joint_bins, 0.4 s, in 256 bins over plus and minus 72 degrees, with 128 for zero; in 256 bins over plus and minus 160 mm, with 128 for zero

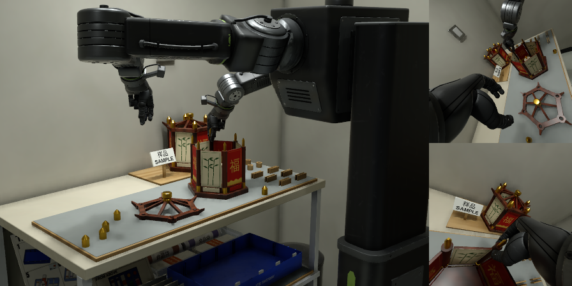R joints 84 20 -107 85 45 -66 106, 608 -48 165, 5 13 -99, 93 -36 0, 4, tips 12 26 104, 13 49 106, 6 37 54, -8 34 49, -16 32 47. L joints 117 81 -123 122 91 -45 -2, 450 275 284, 0 -1 -100, -76 65 0, 43, tips 12 -11 104, 20 -67 105, 6 -67 105, -8 -34 55, -18 -33 50. Torso joints 821. Base. Camera -704 883 507, 79 -57 -22, -58 -81 0

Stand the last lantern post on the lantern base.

127 128 128 127 127 129 128 0 128 128 128 128 128 128 128 128 128 128 128 128 128 128 128 128 128 128 128 128 128 128 137 128 128 128 128 128 128 128 128 128 128 128 128 128 128 128 128 128 128 128
